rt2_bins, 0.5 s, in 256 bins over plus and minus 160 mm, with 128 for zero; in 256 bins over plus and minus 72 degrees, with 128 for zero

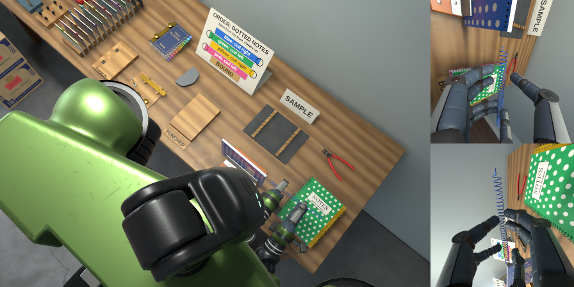R 369 -124 172, 97 3 -25, -24 -5 -97, 8, tips 0 -13 145, 12 12 146, -12 12 146. L 370 -37 170, 70 -3 -71, 72 4 70, 27, tips 0 22 145, 12 -21 146, -12 -22 147. Base. Camera 33 -53 1336, 26 23 -94, 65 -76 -1

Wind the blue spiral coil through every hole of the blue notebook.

0 128 128 128 128 128 128 255 128 129 128 128 127 128 128 127 128 130 128 128 126 174 126 199 128 129 129 128 128 129 128 128 128 128 128 128
